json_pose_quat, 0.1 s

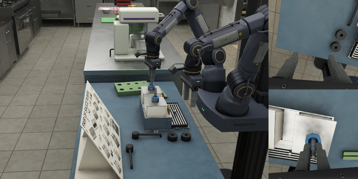R 439 -68 201, 1 0 -100, 27 -96 0, 11. L 341 353 271, 0 0 -100, 17 -98 0, 58. Base. Camera 668 1473 820, -8 -91 -40, -100 8 1
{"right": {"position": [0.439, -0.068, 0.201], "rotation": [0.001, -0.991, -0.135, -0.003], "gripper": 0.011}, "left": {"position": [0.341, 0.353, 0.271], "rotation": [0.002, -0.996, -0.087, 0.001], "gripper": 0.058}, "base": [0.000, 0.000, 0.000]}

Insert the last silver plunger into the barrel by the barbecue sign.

{"right": {"position": [0.440, -0.069, 0.193], "gripper": 0.000}}
